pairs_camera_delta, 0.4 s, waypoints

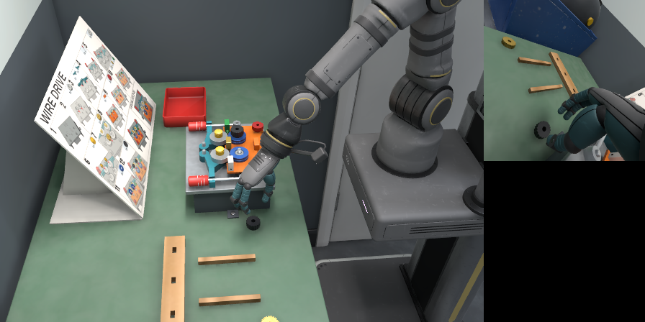R 27 83 968, 0 76 65, -84 35 -41, 35, tips 12 15 105, 20 63 105, 5 63 105. Base. Camera 1583, 0 -76 -66

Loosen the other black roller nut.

position x=+6 y=-67 z=+6 rotation rx=+0.4 ry=+19.1 rz=+16.2 grip=-1 thumb thumb_x=+0 thumb_y=-1 thumb_z=+0 index index_x=+0 index_y=+1 index_z=+0 middle middle_x=+0 middle_y=+1 middle_z=+0 | base forward=+0 left=+0 turn_left=+0.0
